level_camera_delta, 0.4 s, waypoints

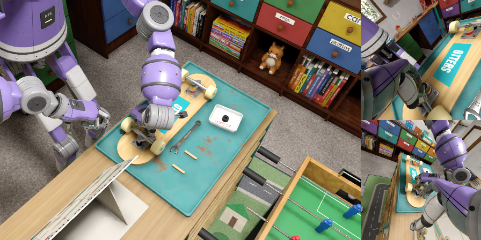R -202 791 558, 0 100 0, 91 1 40, 74, tips 14 2 124, 24 91 126, 7 92 125, -10 40 66. L -33 901 641, -1 100 0, 50 0 -87, 3, tips 19 -34 106, 20 -58 108, 6 -45 63, -10 -43 56. Base. Camera 967, 7 79 60, 100 -9 0

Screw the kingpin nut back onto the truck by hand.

R500500500500500500501t500500500i500500500m500500500r500500500 L501501497500405500505t500503500i500495500m500500502r500501502 B500500500
